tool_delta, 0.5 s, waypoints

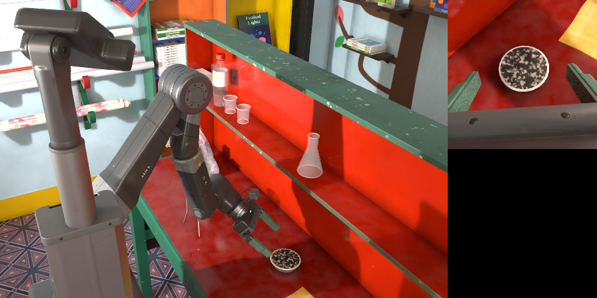R 137 883 1022, 73 64 -22, -29 0 -96, 110. Camera 969, 0 49 87, 100 0 0

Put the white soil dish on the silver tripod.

R480501574
